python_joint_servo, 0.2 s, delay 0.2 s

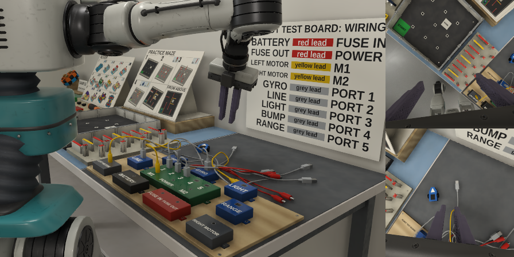R joints 76 118 -83 122 -84 60 -151, 322 -502 135, 37 8 -92, -39 -89 -23, 21. L joints 122 1 -95 69 -59 97 -111, 439 -43 330, 0 0 -100, 0 -100 0, 128. Torso joints 338. Base. Camera -709 -447 364, 97 4 -25, 4 -100 0
right.servo_j([1.332, 2.054, -1.445, 2.126, -1.465, 1.053, -2.633])
right.gripper.move(0.021)
left.servo_j([2.122, 0.020, -1.660, 1.210, -1.027, 1.694, -1.940])
left.gripper.move(0.128)
torso.move(0.338)
base.move(0.000, 0.000, 0.000)

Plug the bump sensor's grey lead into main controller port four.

right.servo_j([1.307, 2.039, -1.571, 2.206, -1.936, 0.716, -2.461])
left.servo_j([2.122, 0.020, -1.660, 1.209, -1.027, 1.694, -1.941])
